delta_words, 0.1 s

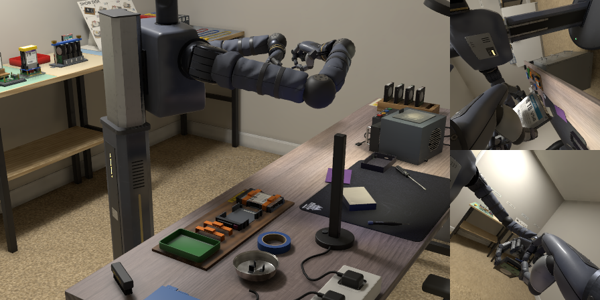R 242 509 2124, -36 79 50, -45 -62 65, 0, tips 17 38 108, 19 53 108, 7 45 63, -10 43 56, -22 41 50. L 205 579 2179, 51 45 -73, 82 1 58, 63, tips 15 -8 125, 24 -86 126, 6 -86 125, -10 -43 56, -22 -42 51. Base. Camera 798, 0 36 93, 100 1 0

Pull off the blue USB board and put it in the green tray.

R right 0t506530474i507473474m500500500r500500500l501500500 L right 0 close 15t504450485i499525497m500527493r500500500l500500500 B452500500
